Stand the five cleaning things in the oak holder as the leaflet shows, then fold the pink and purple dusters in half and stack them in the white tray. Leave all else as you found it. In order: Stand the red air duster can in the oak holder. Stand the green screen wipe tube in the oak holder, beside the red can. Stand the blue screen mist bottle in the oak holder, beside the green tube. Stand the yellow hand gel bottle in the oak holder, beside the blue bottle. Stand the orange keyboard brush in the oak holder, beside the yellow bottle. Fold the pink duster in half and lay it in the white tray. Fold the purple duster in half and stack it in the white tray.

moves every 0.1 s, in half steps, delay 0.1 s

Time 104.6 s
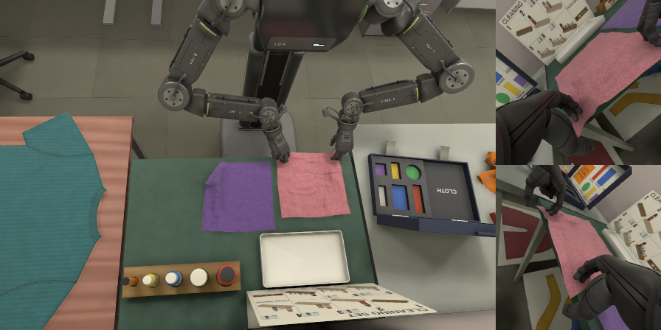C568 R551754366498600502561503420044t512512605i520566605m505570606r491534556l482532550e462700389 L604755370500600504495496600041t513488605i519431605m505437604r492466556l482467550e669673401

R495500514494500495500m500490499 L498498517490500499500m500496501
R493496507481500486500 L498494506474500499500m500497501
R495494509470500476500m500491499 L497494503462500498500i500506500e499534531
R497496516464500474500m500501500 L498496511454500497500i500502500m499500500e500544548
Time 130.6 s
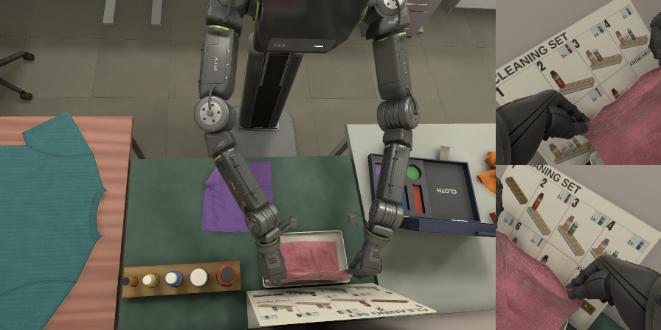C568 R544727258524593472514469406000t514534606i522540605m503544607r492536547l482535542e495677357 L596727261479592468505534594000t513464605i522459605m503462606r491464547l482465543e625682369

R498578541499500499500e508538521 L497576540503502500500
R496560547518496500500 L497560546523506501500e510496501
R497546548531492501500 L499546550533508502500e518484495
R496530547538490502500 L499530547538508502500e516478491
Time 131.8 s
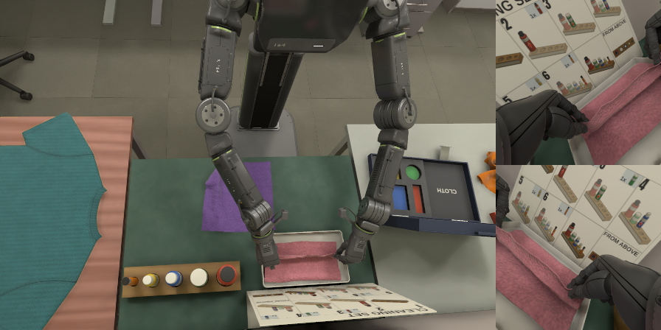C568 R543746271524597490519485403000t514534606i522540605m503543607r492536547l482535542e493679358 L595746273477597488510515598000t513464605i522459605m503462606r491464547l482465543e626685371

R497506516506498500500 L497506516506502500500
R495514527513496501500 L495514527511504499500
R494518534516496500500 L494520534516504500500
R492516533516496500500 L493518532516504500500
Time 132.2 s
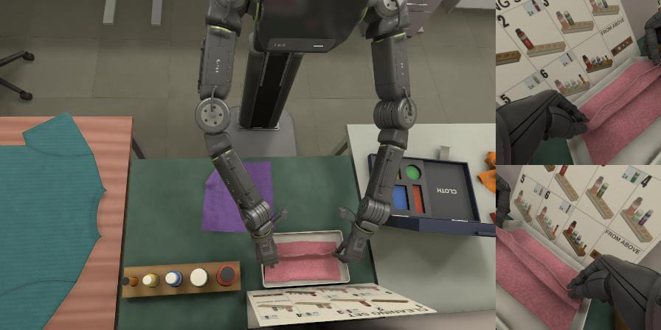C568 R542748273524597495520490403000t514534606i522540605m503543607r492536547l482535542e492680359 L595748276477597492511511599000t513464605i522459605m503462606r491464547l482465543e626686372

R494510524511498499500 L496512523513502501500
hold
R499500507 L499498507
hold
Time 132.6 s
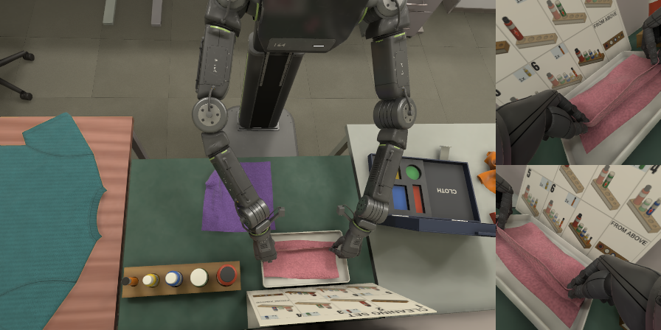C568 R542750276524597501521496402000t514535606i522541605m503543607r492536547l482535542e491680359 L594750279476597499512504599000t513464605i522459605m503462606r491464547l482465543e626686372

hold
Rt500519493m501491495
R499494504t499510496i498499499m502498497r500500501l500500501 L500494503t500494497i498501499m502501498r500500501l500500501
R499492504t498491499i499513501m502513499r500499505l501499503 L500492503t500511500i500487501m502486500r500501502l501503503
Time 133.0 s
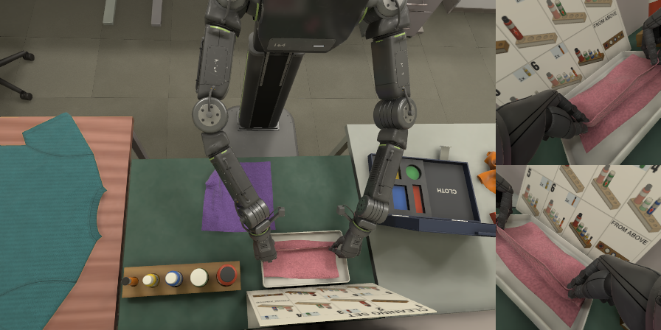C568 R542750276524597501521496402000t514535606i522541605m504543607r492536547l482535542e491680359 L594750279476597499512504599000t513464605i522459605m503462606r491464547l482465543e626686372

R499486504t498479499i499522501m500518499l501498506 L499486504t499523500i499478501m501476500r500502507l501502506
R500462506t499476499i499520500m500522500r500499506l500499504 L499462504t498525500i499480499m501473499r500501504l500501504
R500438506t500484499i499515499m500514500 L498438506t499516499i499485499m501483499l500500502
R496426507500498503500i499507499m500506500r500499503l500500501 L495422509499502499500t500506499i499494499m500493499r500500502l500500502
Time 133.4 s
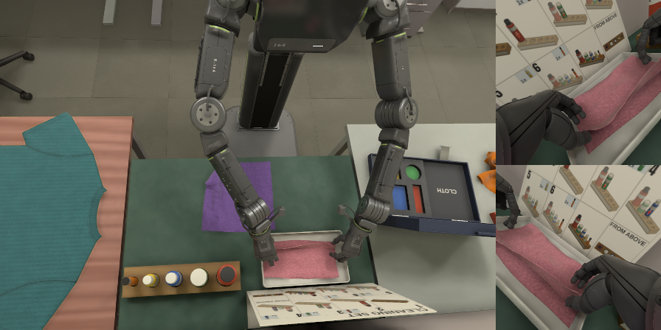C568 R542748276524597501521496402029t513518605i521560606m505560605r492534553l482533547e489679359 L594748279476597499512504599030t513482605i521440606m505440606r492465552l482467548e628685372

R494430513500496503500l500500501 L487424515500502497500t500501500m500499500
R484438534500494506500l501499502 L475438528501504496500
R471448557500492506500e421470513 L460458542502504494500r500500501
R453460584501490508500l500500501e401472527 L439478563502506491500e518502510
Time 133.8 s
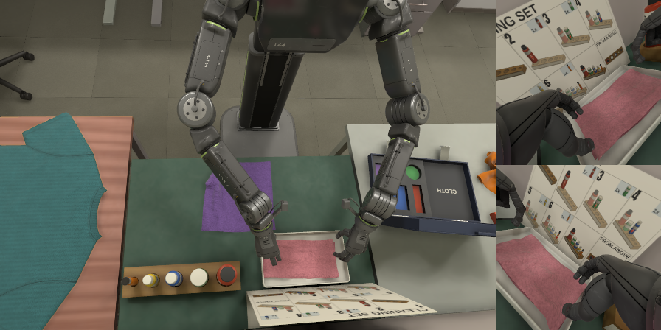C568 R541736278522597501523496403042t513512604i520567605m505566605r492534556l482533549e480674358 L592736281478598499513504599042t513488604i520434605m505433605r492465554l482467550e635682373

R440476604501490508500e393478542 L420496581502506489500r500501501e509510511
R433490617502488510500 L411510592502506489500
R433500620502488510500 L408520595502506489500
R433506620502486510500 L409524593504506490500
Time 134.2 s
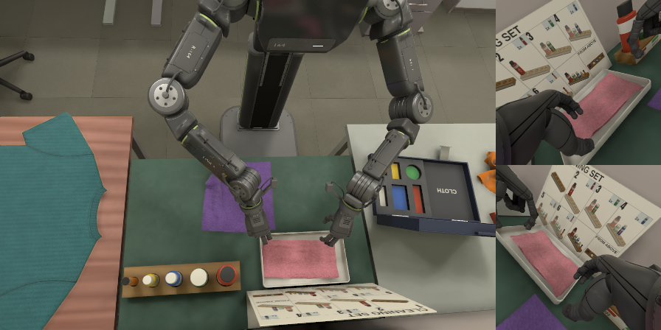C568 R529731297516599502529497405042t513512604i520567605m505566605r492533556l482533550e457670368 L578734296485599501517502599042t513488604i520434605m505433605r492466555l482467550e637685376

R432510619503486511500 L409530593505506488500
R432512619503488511500 L411530592505506488500
R432514619502488513500 L411530592502508489500
R433516620501488511500e435478576 L415528587502508489500
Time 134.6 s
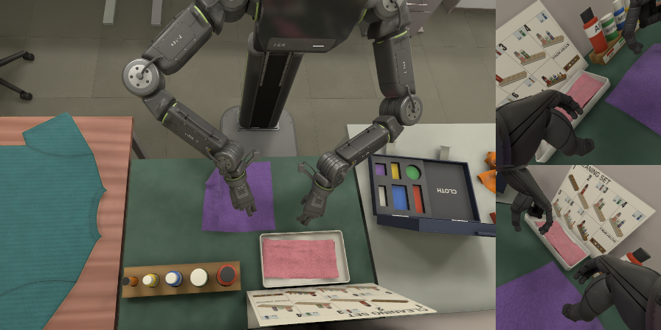C568 R517732317510599503537499407042t513512604i520567605m505566605r492533556l482533550e443668381 L562739312492600504520498598042t513488604i520434605m505433605r492466555l482467550e631691378

R433514620501486511500e438470579 L422524578502506491500
R435512619502486510500 L437520565502504491500
R436510617503488511500 L451514553502504494500e464512498
R444508605502490510500 L455512548502504494500e464508498
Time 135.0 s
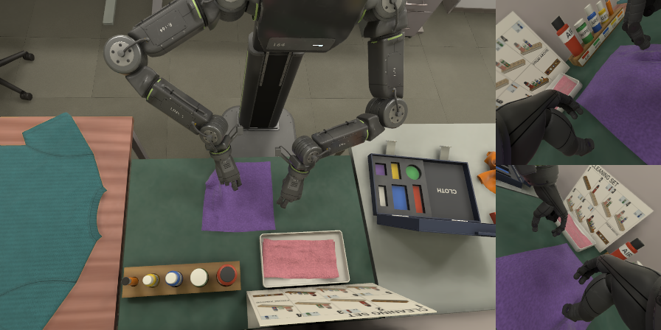C568 R505735338503600503544502410042t513512604i520567605m505566605r492533556l482533550e432662396 L549744325499600505523496597042t513488604i520434605m505433605r492466555l482467550e623696378

R456504586502492507500 L456508547502504494500
R473502554502494504500 L469506534
hold
L498500506
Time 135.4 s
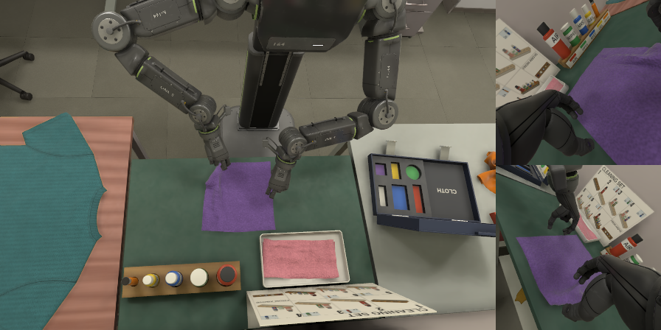C568 R497735351499600503547504412042t513512604i520567605m505566605r492533556l482533550e428658404 L542745332502600506525494597042t513488604i520434605m505433605r492466555l482467550e619697379

R501500501
hold
R500498503
hold
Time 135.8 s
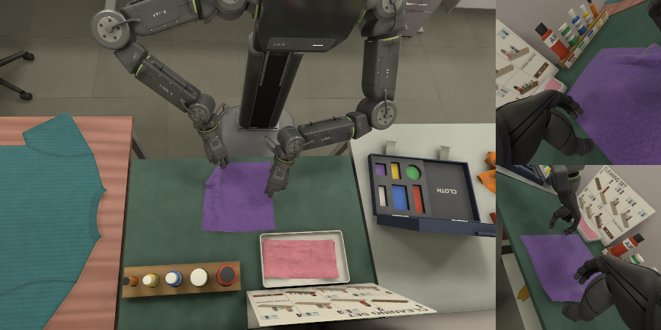C568 R497736351499600504548504412042t513512604i520567605m505566605r492533556l482533550e428658404 L542746332502600506525494597042t513488604i520434605m505433605r492466555l482467550e619697379

hold
R503500500 L503500500
hold
hold
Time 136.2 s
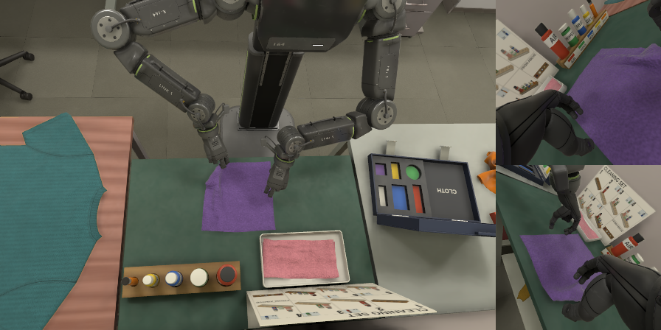C568 R497736351499600504548504412042t513512604i520567605m505566605r492533556l482533550e428658404 L542746332502600506525494597042t513488604i520434605m505433605r492466555l482467550e619697379

hold
R503498503 L503520503
L503542503
L501548501
L503540503
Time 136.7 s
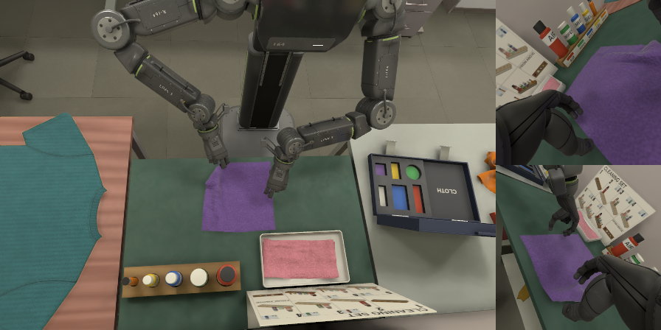C568 R497736351498600504548504412042t513512604i520567605m505566605r492533556l482533550e428658404 L542750332502600506525493597042t513488604i520434605m505433605r492466555l482467550e618699380

L507524501
L516514503
L531506504
L549502506
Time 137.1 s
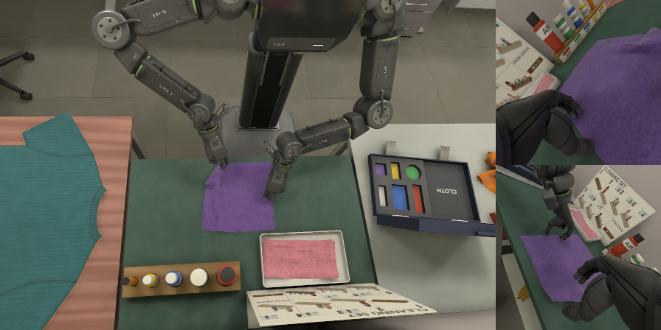C568 R497736351499600504548504412042t513512604i520567605m505566605r492533556l482533550e428658404 L543754332502600506525494597042t513488604i520433605m505433605r492466555l482467550e619700381

L561502506e551492508
L570502506m500500501e559490509
L571502504e559488512
L571502507i499501500e558490516
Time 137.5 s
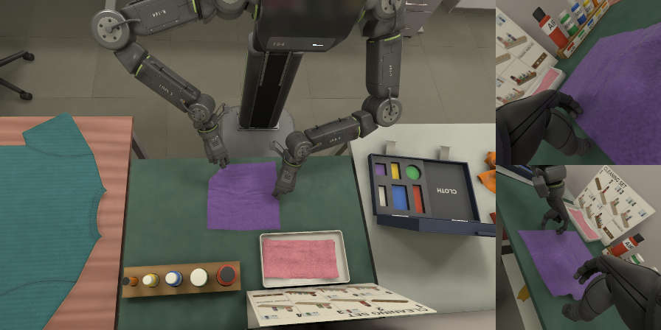C568 R497736351499600504548504412042t513512604i520567605m505566605r492533556l482533550e428658404 L551754332501600505525494597042t513488604i521433605m506433605r492466555l482467550e626699383

L571502507e556488518
L571504507m499501500e555486519
L573504506
R504498501 L573502506m498501500
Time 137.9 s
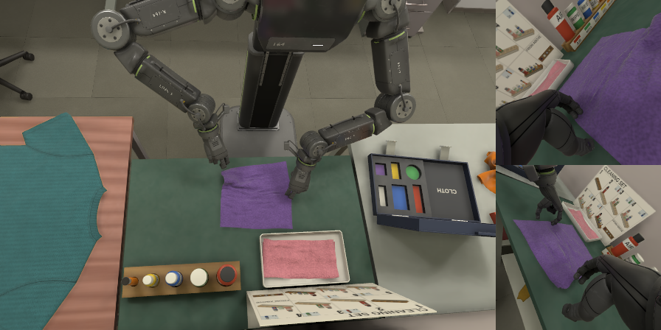C568 R497736351499600504548504412042t513512604i520567605m505566605r492533556l482533550e428658404 L563754333501600505526494597042t513488604i520433605m506433605r492466555l482467550e637697386

R521500503 L574502507
R543500506 L574502507
R560502508 L573502506m499501501
R568502507 L571502507
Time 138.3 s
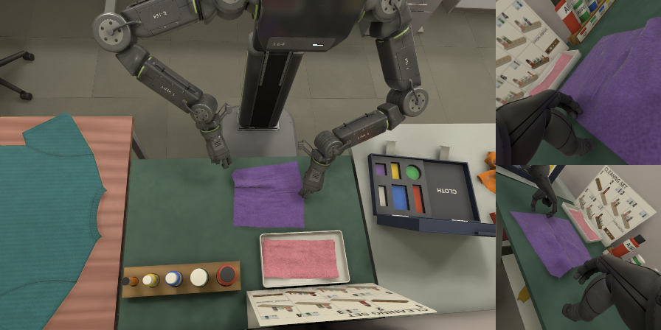C568 R502736352499600504548504412042t513512604i520567605m505566605r492533556l482533550e430661400 L576754334501600505525494597042t513488604i520433605m505433605r492466555l482467550e648693391

R568502507 L567500506
R568502507 L560494508
R568502507 L542476507e533472508
R570502509 L522454511
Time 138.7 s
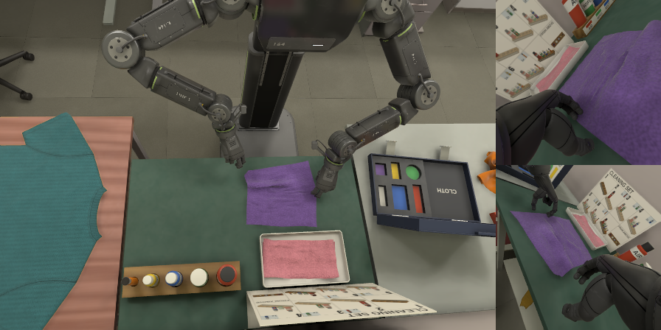C568 R513736353498600504548504412042t513512604i520567605m505566605r492533556l482533550e435668393 L587754335502600506525494597042t513488604i520433605m504434606r492466555l482467550e655689395

R570502509e544536451 L505444534m501499499
R567502509 L498446557
R563502508 L495452584497500500500
R557500508 L494454597
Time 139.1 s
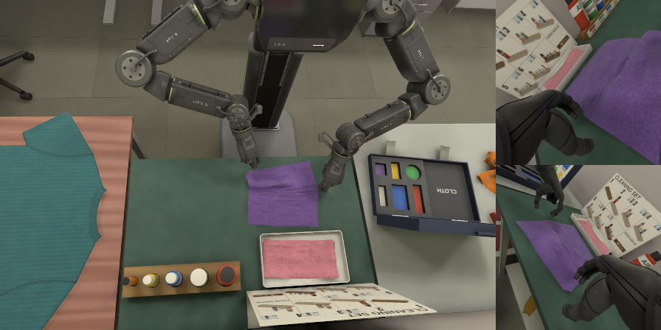C568 R525737354498600504548504412042t513512604i520567605m505566605r492533556l482533550e443675385 L589745341502600506525494597042t513488604i520434605m505433605r492466555l482467550e660686398

R539500505 L496458595
L496464580
L497476551
hold
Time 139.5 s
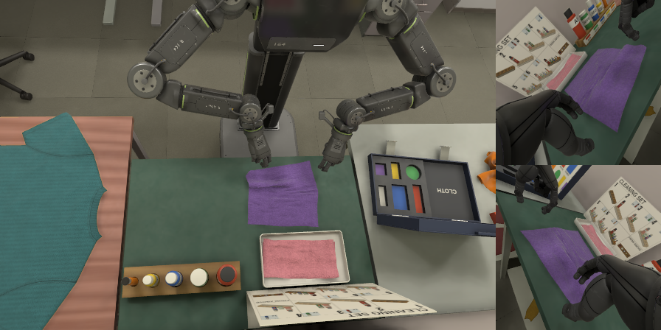C568 R532737354498600504548504412042t513512604i520567605m505566605r492533556l482533550e447678382 L588738357501600504525496597042t513488604i520434605m505433605r492466555l482467550e664685404

hold
hold
hold
hold
hold
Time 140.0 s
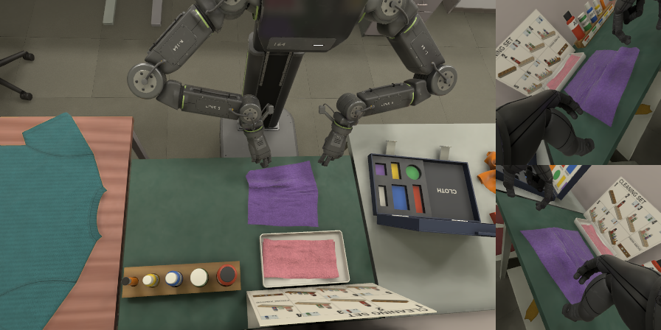C568 R532737354498600504548504412042t513512604i520567605m505566605r492533556l482533550e447678382 L588737358501600505525495597042t513488604i520434605m505433605r492466555l482467550e664685404

L497500503
R499500501
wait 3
R491520486 L487514499
R483542468 L473528497
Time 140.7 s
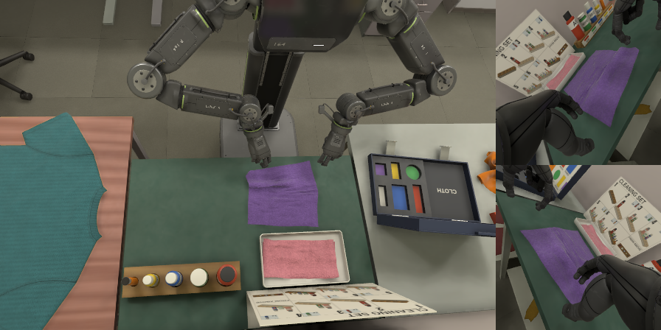C568 R532737354498600504548504412042t513512604i520567605m505566605r492533556l482533550e447678382 L587737358501600505525495597042t513488604i520434605m505433605r492466555l482467550e664685404

R475558456 L463538494e466532481
R473560455 L460540494e465530479
R480560471 L461540492
R491556486 L464540495
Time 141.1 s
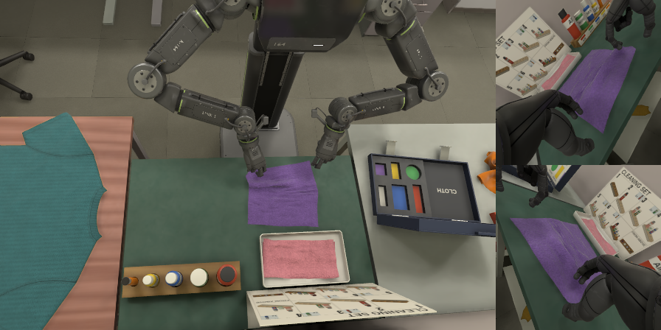C568 R527747347498600504548505412042t513512604i520567605m505566605r492533556l482533550e447679383 L581744357502600505525495597042t513488604i520434605m505433605r492466555l482467550e658691401

R499544499 L477546499
R500528503 L489550501
R501514508 L497542503
R500506518e500500500 L500528503
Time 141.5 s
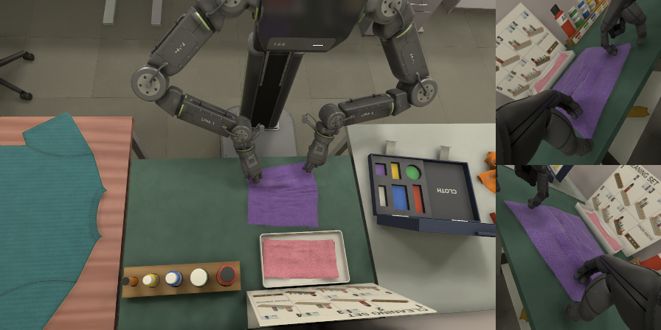C568 R527754345499600504548504412042t513512604i520566605m505566605r492533556l482533550e448682384 L577752356502600505525495597042t513488604i520434605m505433605r492466555l482467550e654695401

R498506538 L501514508
R499506558 L501506517
R500506569i500498500 L502504534
R500506575m501493500 L503504551
